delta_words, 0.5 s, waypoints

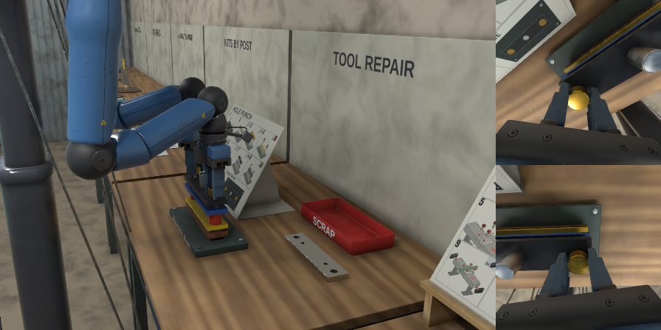R -85 417 1139, 0 100 0, 49 0 -87, 30. L -152 417 1316, 0 100 0, -42 0 -91, 30. Base. Camera 569, 0 29 96, 100 0 0

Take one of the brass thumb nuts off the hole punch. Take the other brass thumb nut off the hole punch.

R right 16 up 19 near 48 cw 14 close 30 L left 21 up 19 away 45 ccw 5 close 30 B500500500
